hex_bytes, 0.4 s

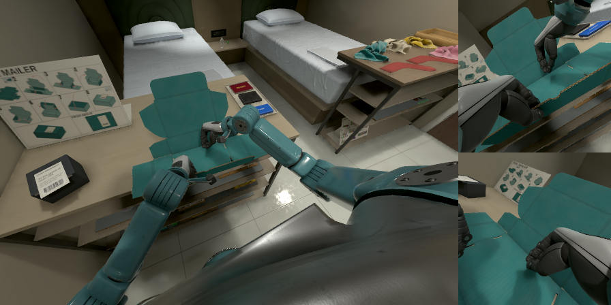R -91 473 388, -32 93 -16, -66 -10 74, 0, tips 15 42 124, 22 51 125, 5 50 125. L -123 474 256, 17 97 15, 41 7 -91, 0, tips 15 -37 124, 21 -49 125, 4 -51 124. Base. Head -27 53. Camera 529, 0 80 60, 100 0 0

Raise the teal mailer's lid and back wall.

7767D59577F17FC838FFF800800800800800800800800800800800800800800800FF5800800800800800800800800800800800800800800
